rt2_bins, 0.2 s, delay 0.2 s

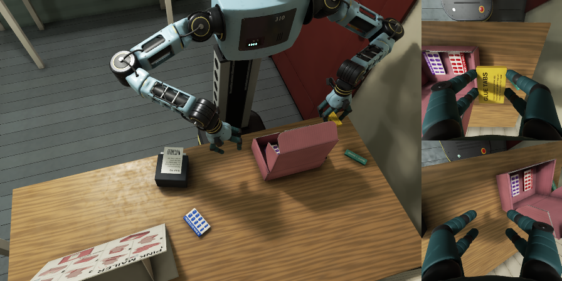R 406 -217 194, 11 41 -91, 24 87 42, 49, tips 19 -33 131, 19 33 131, -19 33 131, -19 -33 131. L 384 207 171, 12 0 -99, 1 100 0, 44, tips 19 30 131, 19 -31 131, -19 -31 131, -19 30 131. Base. Camera 892 -435 1140, -48 15 -87, 28 96 0

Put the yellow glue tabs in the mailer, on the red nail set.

0 128 128 128 128 128 128 141 128 128 128 128 128 128 128 128 128 128 128 128 133 93 114 128 127 128 189 128 128 128 128 128 128 128 128 128 128 128 128 128 128 128
